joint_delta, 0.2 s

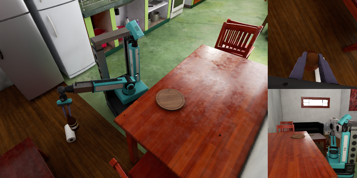R joints 99 105 156 25 -96 105, 52 -698 474, 39 -20 -90, -34 -94 5, 33. Torso joints 23. Camera 1172 -548 1711, -61 34 -72, 53 85 -5

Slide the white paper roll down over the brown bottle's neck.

R499511504507478514467
